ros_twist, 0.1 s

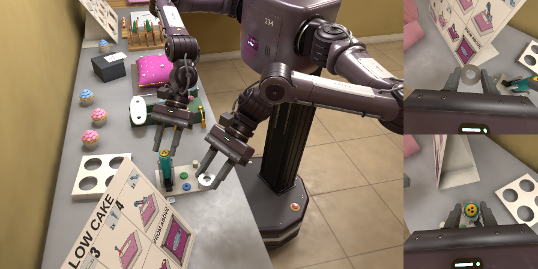R 591 162 144, 56 41 -72, 60 -80 0, 39. L 555 330 168, 72 13 -68, 18 -98 0, 41. Base. Camera 816 735 740, -39 -64 -66, -85 52 -1

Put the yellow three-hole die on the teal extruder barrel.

right_twist: {linear: {x: -0.018, y: -0.011, z: 0.036}, angular: {x: 0.00, y: 0.00, z: 0.00}}
right_gripper: {position: 0.036}
left_twist: {linear: {x: 0.000, y: 0.000, z: 0.000}, angular: {x: 0.00, y: 0.00, z: 0.00}}
left_gripper: {position: 0.032}
cmd_vel: {linear: {x: 0.000, y: 0.000}, angular: {z: 0.00}}
